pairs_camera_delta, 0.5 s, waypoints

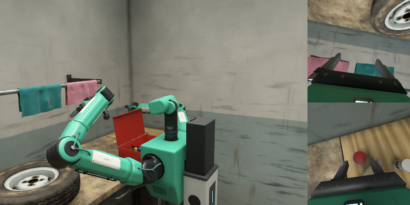R -247 201 2097, -43 77 48, 61 -15 78, 66. L -387 56 1281, -72 42 55, -53 16 -83, 110. Base. Camera 656, -2 -98 -17

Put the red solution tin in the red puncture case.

R: position x=-13 y=+39 z=+19 rotation rx=+0.0 ry=+0.0 rz=+0.0 grip=-3 | L: position x=+0 y=+0 z=+0 rotation rx=+0.1 ry=+0.0 rz=+0.0 | base forward=+0 left=+0 turn_left=+0.0
